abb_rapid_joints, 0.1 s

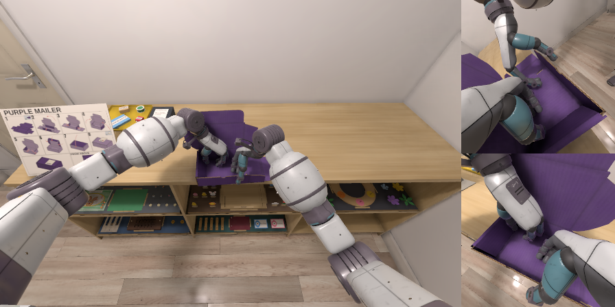R joints 33 18 -28 102 36 -92 36, 599 -25 45, -42 28 -86, 91 15 -39, 71, tips 22 12 153, 30 104 155, 5 104 155. L joints 62 33 -64 85 75 -70 -49, 679 84 32, 5 20 -98, -1 98 20, 30, tips 20 -31 153, 30 -81 155, 5 -81 155. Torso joints 553. Base. Head 0 48. Camera 127 0 711, 67 0 -75, 0 -100 0
T_ROB_R: MoveAbsJ [33.4,17.6,-28.2,101.7,36.5,-91.7,35.6], vmax, fine, tool0;
T_ROB_R: g_MoveTo 71.3;
T_ROB_R: Set_thumb [21.6,11.9,153.0];
T_ROB_R: Set_index [30.3,103.6,154.5];
T_ROB_R: Set_middle [5.0,103.5,154.9];
T_ROB_L: MoveAbsJ [61.7,32.9,-63.8,85.3,74.9,-69.8,-48.7], vmax, fine, tool0;
T_ROB_L: g_MoveTo 29.6;
T_ROB_L: Set_thumb [19.8,-30.9,153.2];
T_ROB_L: Set_index [29.8,-80.9,154.9];
T_ROB_L: Set_middle [5.5,-81.0,154.6];
Set_torso [552.8];
Set_base [0.0,0.0,0.0];
Set_head [0.2,48.3];

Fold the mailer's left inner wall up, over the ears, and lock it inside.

T_ROB_R: MoveAbsJ [33.3,17.4,-28.2,100.8,37.0,-92.3,35.8], vmax, fine, tool0;
T_ROB_R: g_MoveTo 71.5;
T_ROB_R: Set_thumb [21.3,12.4,153.0];
T_ROB_R: Set_index [30.3,103.7,154.5];
T_ROB_R: Set_middle [4.0,103.7,155.9];
T_ROB_L: MoveAbsJ [61.8,32.6,-64.4,85.3,73.5,-69.9,-47.5], vmax, fine, tool0;
T_ROB_L: g_MoveTo 27.2;
T_ROB_L: Set_thumb [20.5,-33.1,153.3];
T_ROB_L: Set_index [29.8,-81.0,154.9];
T_ROB_L: Set_middle [5.5,-81.1,154.6];
Set_base [0.0,0.1,0.0];
